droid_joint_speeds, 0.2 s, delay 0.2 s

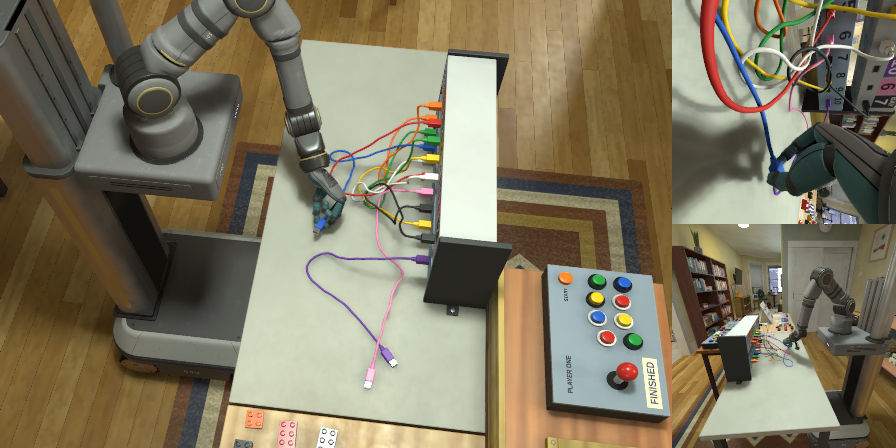R joints -29 46 -16 128 86 -38 -60, 378 -81 32, -24 -56 -79, 92 -40 0, 4, tips 13 28 104, 13 52 105, 5 37 56. Torso joints 583. Base. Camera 491 -824 1262, -6 51 -86, 99 12 0

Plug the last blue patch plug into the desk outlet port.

[0.00, -0.01, 0.00, 0.00, 0.00, 0.00, -0.01, 1.00, 0.000, 0.000, 0.000, 0.000, 0.000, 0.000, 0.000, 0.000, 0.000, 0.000, 0.000, 0.000, 0.00]
